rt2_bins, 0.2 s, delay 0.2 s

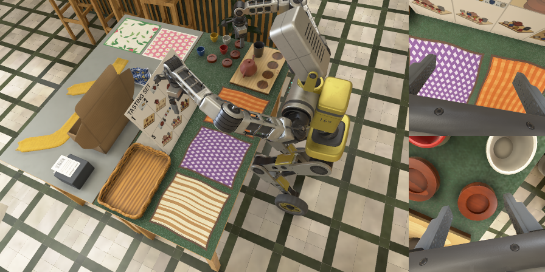R 494 -398 36, 0 0 -100, 65 -76 0, 73. L 520 238 220, 0 0 -100, 0 -100 0, 110. Base. Camera 34 868 1186, 29 -44 -85, -91 -40 -10

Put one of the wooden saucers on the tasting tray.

0 128 128 125 129 128 128 85 128 128 128 128 128 128 0 128 128 128
